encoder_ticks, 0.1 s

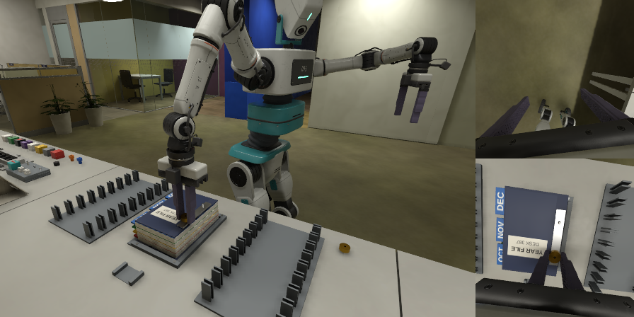R joints -26 130 -71 104 28 25 159, 117 -633 99, 0 0 -100, 99 15 0, 27. L joints 101 36 -88 83 -83 100 -103, 520 201 301, 0 0 -100, 49 -87 0, 128. Torso joints 385. Base. Camera 582 -1011 512, -56 74 -38, 79 61 1
1746,3528,1245,3226,2362,2329,3855,27,3192,2457,1051,2995,1109,3180,879,128,385,0,0,2048

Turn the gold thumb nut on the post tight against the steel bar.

1749,3527,1245,3228,2360,2326,3850,38,3192,2456,1051,2995,1109,3180,879,128,385,0,0,2048
